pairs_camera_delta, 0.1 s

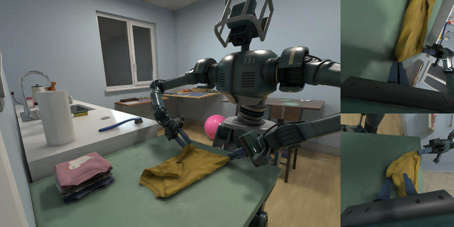R 75 140 757, 60 67 -44, 37 -72 -59, 32. L 239 164 635, -54 46 71, -44 -87 23, 2. Base. Camera 1182, -5 -97 -23

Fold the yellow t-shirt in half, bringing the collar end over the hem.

R: position x=+6 y=-2 z=+7 rotation rx=+0.0 ry=-0.1 rz=+0.0 | L: position x=+0 y=+0 z=+0 grip=+1 | base forward=+0 left=+0 turn_left=+0.0
